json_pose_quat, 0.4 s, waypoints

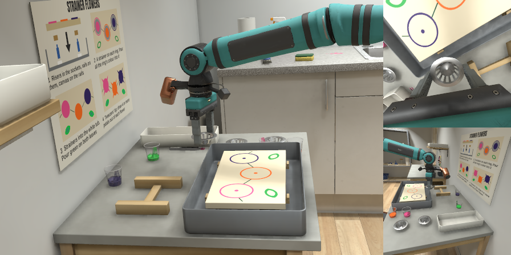R 646 -228 134, 0 0 -100, 39 92 0, 73. Camera 543 1062 550, 10 -95 -29, -99 -8 -8
{"arm": {"position": [0.646, -0.228, 0.134], "rotation": [0.002, 0.201, 0.980, -0.002], "gripper": 0.073}}

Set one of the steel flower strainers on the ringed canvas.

{"arm": {"position": [0.588, -0.080, 0.124], "rotation": [0.000, 0.069, 0.998, 0.000], "gripper": 0.067}}
